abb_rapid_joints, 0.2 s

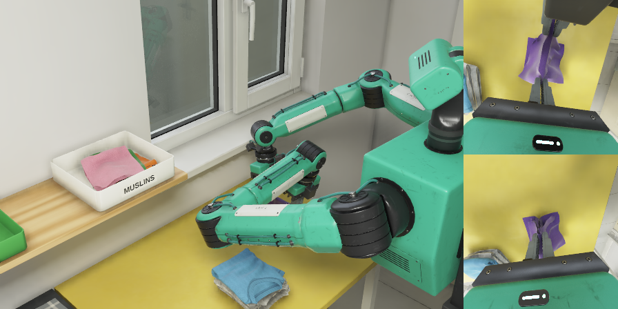R joints 93 16 -111 78 108 -76 -122, 608 -44 890, -21 0 -98, 0 -100 0, 8. L joints 66 13 -81 106 55 -99 87, 503 -42 891, 21 1 -98, 0 -100 -1, 4. Torso joints 649. Base. Camera -458 1077 1907, 65 -58 -49, -67 -75 0
T_ROB_R: MoveAbsJ [92.7,15.6,-111.4,78.4,107.7,-76.3,-122.3], vmax, fine, tool0;
T_ROB_R: g_MoveTo 8.3;
T_ROB_L: MoveAbsJ [65.6,13.3,-81.3,105.8,55.3,-98.7,86.8], vmax, fine, tool0;
T_ROB_L: g_MoveTo 3.7;
Set_torso [648.6];
Set_base [0.0,0.0,0.0];

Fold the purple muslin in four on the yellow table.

T_ROB_R: MoveAbsJ [93.8,15.0,-110.9,78.1,108.7,-77.4,-122.0], vmax, fine, tool0;
T_ROB_R: g_MoveTo 4.0;
T_ROB_L: MoveAbsJ [66.5,14.1,-80.1,106.9,56.7,-100.0,86.6], vmax, fine, tool0;
T_ROB_L: g_MoveTo 5.2;
Set_torso [650.0];
Set_base [-0.1,0.0,0.0];
